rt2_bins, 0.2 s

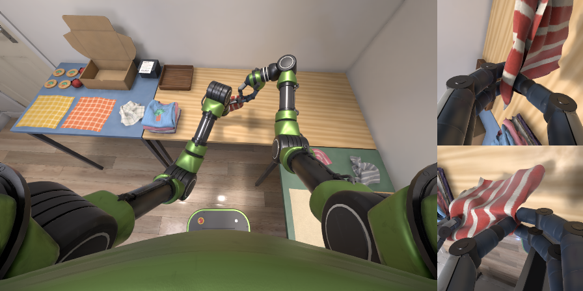R 681 -122 205, 0 43 -90, -9 -90 -42, 0, tips 0 -1 145, 12 16 143, -12 10 148. L 668 -19 202, 82 0 -58, -57 -17 -81, 0, tips 0 7 145, 12 -5 147, -12 -5 147. Base. Head 0 63. Camera 93 -7 829, 45 0 -89, 0 -100 0

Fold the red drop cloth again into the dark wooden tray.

0 128 129 128 128 128 128 255 128 128 128 128 128 128 128 128 128 129 129 128 128 128 128 255 128 128 128 128 128 128 128 128 128 145 147 128 128 128
